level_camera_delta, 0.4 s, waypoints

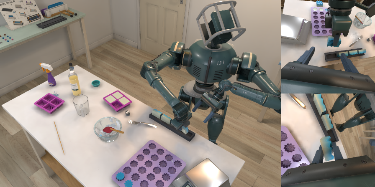R 213 1007 887, 18 93 32, 74 -34 58, 28. L 304 938 904, -58 74 -32, -49 -1 87, 84. Base. Camera 2053, -1 65 76, 100 2 0

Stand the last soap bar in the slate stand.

R540534538479480526496 L589498469502500498500 B500500500
